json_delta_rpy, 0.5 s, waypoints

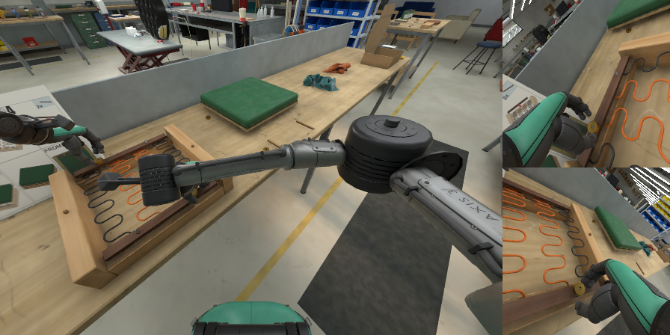R 419 151 81, 3 -1 -100, 100 2 3, 34, tips 15 23 124, 24 71 125, 6 71 125, -10 40 66, -21 39 59. L 547 503 100, 2 1 -100, -99 -15 -2, 34, tips 15 -23 125, 23 -71 126, 6 -72 125, -10 -40 66, -22 -39 60. Base. Head 0 38. Camera 154 0 465, 68 0 -73, 0 -100 0

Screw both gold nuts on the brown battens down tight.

{"right": {"position": {"x": -0.2, "y": 0.9, "z": -0.7}, "thumb": {"thumb_x": 0.0, "thumb_y": 0.2, "thumb_z": 0.0}, "index": {"index_x": 0.1, "index_y": 0.4, "index_z": 0.1}, "middle": {"middle_x": 0.0, "middle_y": 0.1, "middle_z": 0.0}, "ring": {"ring_x": 0.0, "ring_y": 0.0, "ring_z": 0.2}, "little": {"little_x": 0.2, "little_y": 0.0, "little_z": 0.0}}, "left": {"position": {"x": 0.4, "y": 0.1, "z": -16.3}, "rotation": {"roll": 0.3, "pitch": -0.1, "yaw": 0.3}, "thumb": {"thumb_x": 0.2, "thumb_y": -0.1, "thumb_z": 0.3}, "index": {"index_x": 0.0, "index_y": -0.2, "index_z": 0.0}, "middle": {"middle_x": 0.0, "middle_y": -0.1, "middle_z": 0.0}, "ring": {"ring_x": -0.1, "ring_y": -1.0, "ring_z": -1.2}, "little": {"little_x": 0.3, "little_y": 0.0, "little_z": 0.1}}}
